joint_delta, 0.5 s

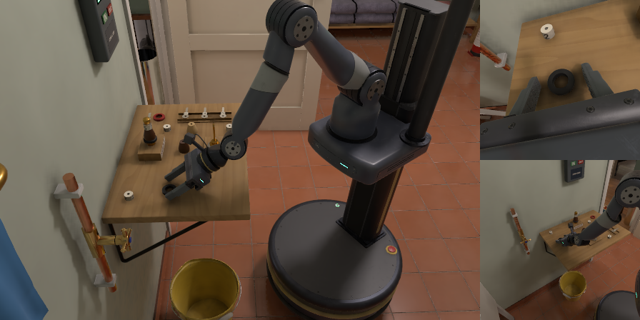R joints 5 55 92 40 -27 155, 664 -115 19, 75 -36 -56, -43 -90 0, 66. Torso joints 532. Base. Camera 950 648 783, -43 -63 -65, -82 57 -1

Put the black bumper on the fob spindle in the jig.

R500501500501500499460 B500500500
